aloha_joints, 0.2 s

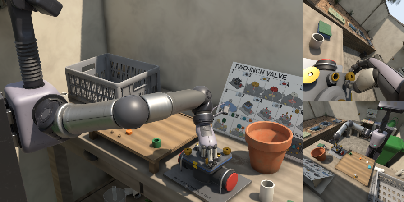R joints 134 60 37 90 85 104 -44, 447 -424 123, 0 0 -100, -47 -89 0, 21, tips 12 23 104, 20 56 105, 5 57 105, -8 34 52. Torso joints 773. Base. Camera -179 -1133 768, 46 78 -42, 85 -53 -4
[2.336, 1.052, 0.638, 1.576, 1.479, 1.810, -0.776, 0.26, 0.012, 0.023, 0.104, 0.020, 0.056, 0.105, 0.005, 0.057, 0.105, -0.008, 0.034, 0.052, 0.773, 0.000, 0.000, 0.000]

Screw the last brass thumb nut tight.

[2.469, 1.148, 0.555, 1.741, 1.323, 1.705, -1.012, 0.31, 0.012, 0.022, 0.104, 0.020, 0.058, 0.105, 0.005, 0.059, 0.105, -0.008, 0.034, 0.052, 0.774, 0.000, 0.000, 0.000]
